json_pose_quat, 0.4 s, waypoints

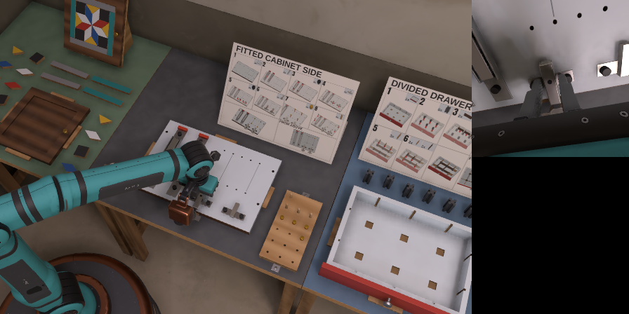R 405 -415 47, 0 0 -100, -20 -98 0, 26. Camera -249 -678 1425, 51 11 -85, 21 -98 -1
{"arm": {"position": [0.405, -0.415, 0.047], "rotation": [0.002, -0.995, 0.102, -0.002], "gripper": 0.026}}

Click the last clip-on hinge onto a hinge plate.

{"arm": {"position": [0.403, -0.375, 0.067], "rotation": [0.003, -0.996, 0.089, -0.001]}}
